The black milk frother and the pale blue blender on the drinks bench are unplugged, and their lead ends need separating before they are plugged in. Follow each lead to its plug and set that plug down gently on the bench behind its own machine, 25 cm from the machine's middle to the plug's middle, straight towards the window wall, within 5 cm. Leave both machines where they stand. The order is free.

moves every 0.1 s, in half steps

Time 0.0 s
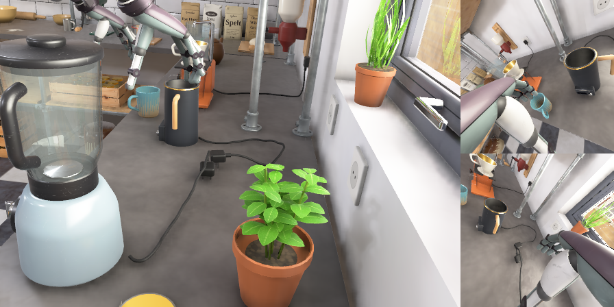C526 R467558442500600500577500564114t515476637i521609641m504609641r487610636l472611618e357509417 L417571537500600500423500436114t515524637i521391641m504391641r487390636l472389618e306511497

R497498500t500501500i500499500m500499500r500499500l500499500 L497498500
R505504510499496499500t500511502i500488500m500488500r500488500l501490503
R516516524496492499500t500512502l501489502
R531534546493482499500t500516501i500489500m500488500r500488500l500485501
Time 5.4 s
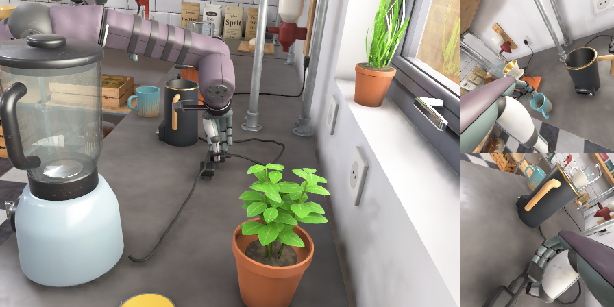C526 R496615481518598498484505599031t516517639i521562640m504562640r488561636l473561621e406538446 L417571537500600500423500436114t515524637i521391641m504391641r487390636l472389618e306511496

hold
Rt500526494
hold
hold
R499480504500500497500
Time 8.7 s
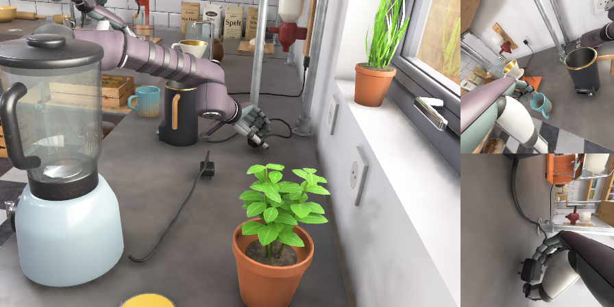C526 R529618513576564509492496600056t515507640i521578641m504578641r488577636l473581621e412548451 L417571537500600500423500436114t515524637i521391641m504391641r487390636l472389618e306511496

Ri500505499
hold
hold
hold
R493494496497494500500
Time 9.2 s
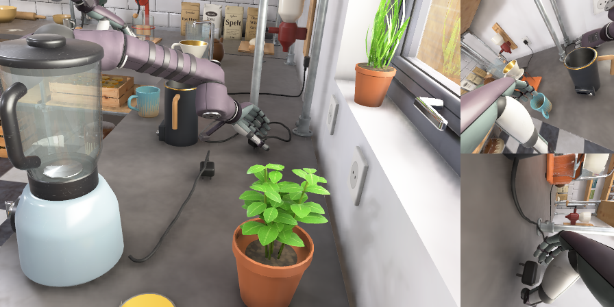C526 R529618513576564509492496600066t515502640i521583640m504582641r488583636l473586620e412548451 L417571537500600500423500436114t515524637i521391641m504391641r487390636l472389618e306511496

R488492489496486502500
R481490482492478503500
R480492478489472503500
R477492481486468503500
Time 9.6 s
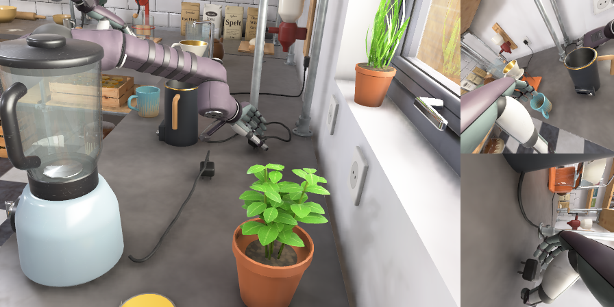C526 R526617511574566514481500598066t515502640i521583640m504582641r488583636l473586620e412548449 L417571537500600500423500436114t515524637i521391641m504391641r487390636l472389618e306511496

R478492482487470502500
R483494486490476502500
R484496491493482502500
R490496496494488500500
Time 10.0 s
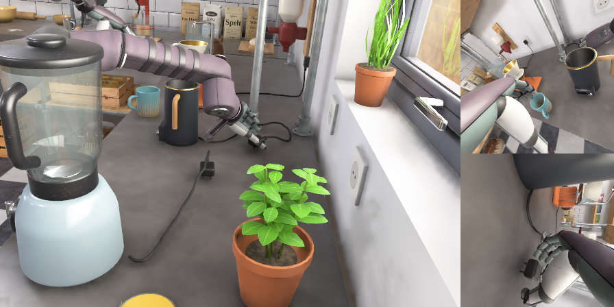C526 R523617509571567522466506594066t515502640i521583640m504582641r488583636l473586620e413548447 L417571537500600500423500436114t515524637i521391641m504391641r487390636l472389618e306511496

hold
hold
hold
Rt500507500i500494500m500494500r500494500l500493500
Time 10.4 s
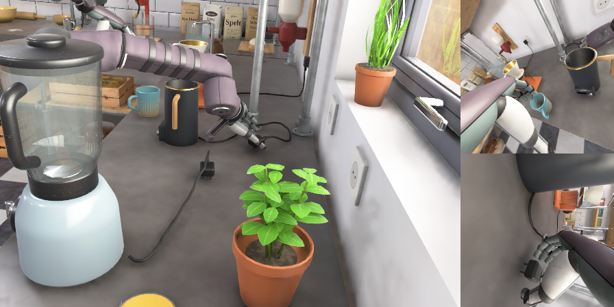C526 R523617509570568522463507593066t515502640i521583640m504582641r488583636l473586620e413549447 L417571537500600500423500436114t515524637i521391641m504391641r487390636l472389618e306511496

Rt500513500i500488500m500488500r500488500l500487500
Ri500488500m500488500r500488500l500487500
Ri500488500m500488500r500488500l500488500
Rt500503500i500488500m500488500r500488500l500489500
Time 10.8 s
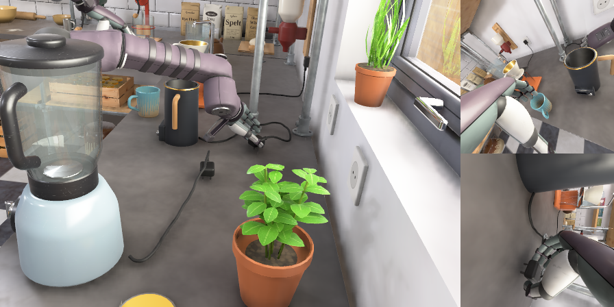C526 R523617509570568522463507593038t515514640i521567641m504567641r488567636l473569620e413549447 L417571537500600500423500436114t515524637i521391641m504391641r487390636l472389618e306511496

Rt500503500i500495500m500495500r500495500l500495500
Rt500493499i500495500m500501499r500495500l500496500
Rt500502499i500497499m500498499r500495500l500495500
Rt501516497i499491497m500493498
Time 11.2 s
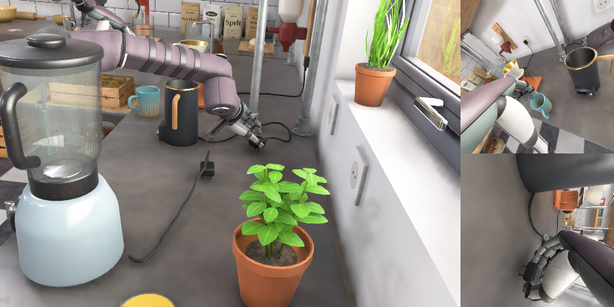C526 R523617509570568522463507593036t515512639i521561640m504564640r488559636l473562620e413549447 L417571537500600500423500436114t515524637i521391641m504391641r487390636l472389618e306511496

Rt502529494i499486494m500490497
Rt502530493i499484493m500491496
Rt502531493i499480493m501487496r500497500l500497500
Rm501486496r500496500l500496500
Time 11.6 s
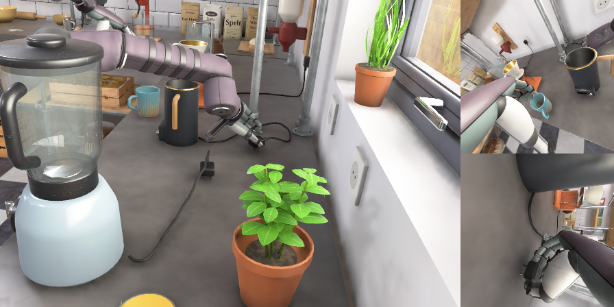C526 R523617509570568522463507593031t515515639i522561640m504562641r488556636l473559620e413549447 L417571537500600500423500436114t515524637i521391641m504391641r487390636l472389618e306511496

Ri498480493
Rt502531492
hold
R499496499
R501482501500502500500
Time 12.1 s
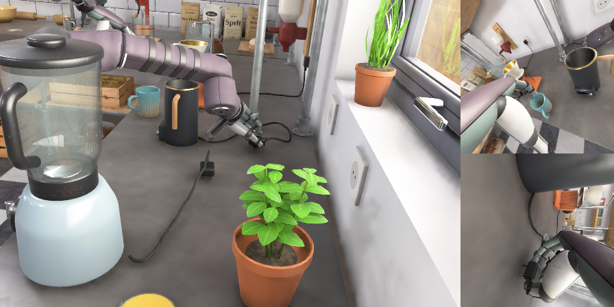C526 R523617509570568522463507593031t515515639i522560641m504562642r488554636l473556620e413549447 L417571537500600500423500436114t515524637i521391641m504391641r487390636l472389618e306511496

R504470504
R516466512500506500500
R526476516500508500500
R527500515500508500500
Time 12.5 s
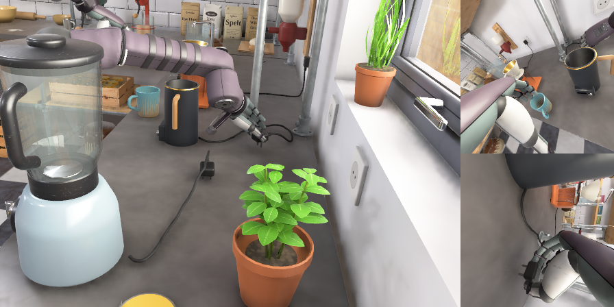C526 R526612510570568521466507594031t515515639i522560641m504562642r488554636l473556620e413550450 L417571537500600500423500436114t515524637i521391641m504391641r487390636l472389618e306511496

R520516511
R509522505t502530493i498481493m500487494
R503516503500502497500
R499510501
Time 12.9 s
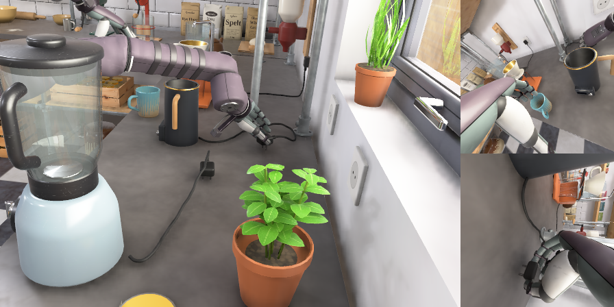C526 R529616511571568519468507594031t515515639i521560641m504562641r488554636l473556620e415554453 L417571537500600500423500436114t515524637i521391641m504391641r487390636l472389618e306511496

Rt502529493i499482492
hold
Rt502528494i498483493
hold
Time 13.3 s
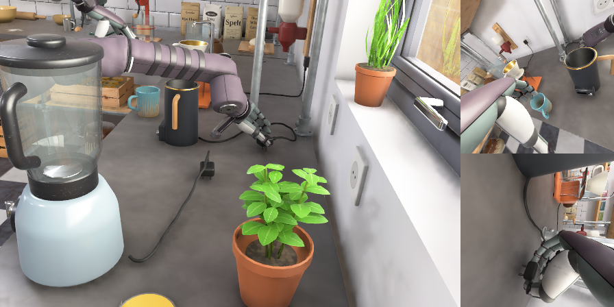C526 R529617512571568518468507595031t516515639i522560641m504562641r488554636l473556620e415554453 L417571537500600500423500436114t515524637i521391641m504391641r487390636l472389618e306511496

Rt501522496i499487495m500490496
Rt500508499i501495499m500497499
Rt500499500i501501500m500501500r500501500l500501500
Rt500497500i500503500m500504500r500504500l500504500
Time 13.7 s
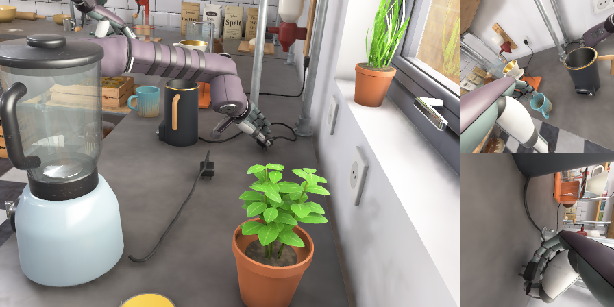C526 R529617512571568519468507595033t516514640i522560641m504562641r488554636l473556620e415554453 L417571537500600500423500436114t515524637i521391641m504391641r487390636l472389618e306511496

Rt500496500i500505500m500505500r500506500l500506500
Rt500487499i500520499m500516499r500525500l500521501
Rt500481499i500524499m500521499r500530500l500529500
Rt500488499m500517499l500522500
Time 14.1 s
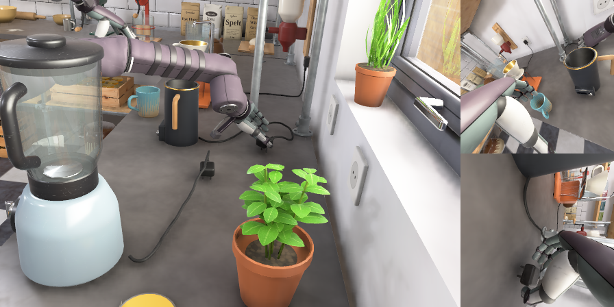C526 R529617512571568518468507595056t516504639i522575641m504574641r488571637l473572621e415554453 L417571537500600500423500436114t515524637i521391641m504391641r487390636l472389618e306511496

Rt500497500i499507500l500512499
hold
hold
Rt500501500
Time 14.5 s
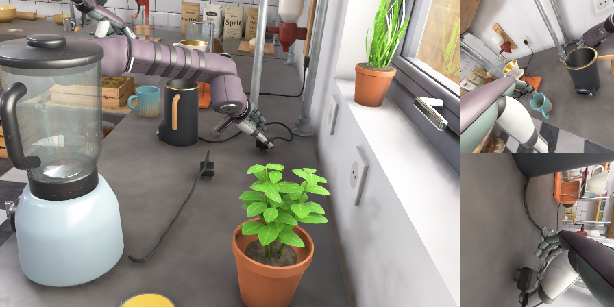C526 R529617512571568518468507595076t515496639i521587640m504587640r488587636l473589621e415554453 L417571537500600500423500436114t515524637i521391641m504391641r487390636l472389618e306511496

hold
hold
hold
Rt500488500i500512500m500512500r500513500l500513500
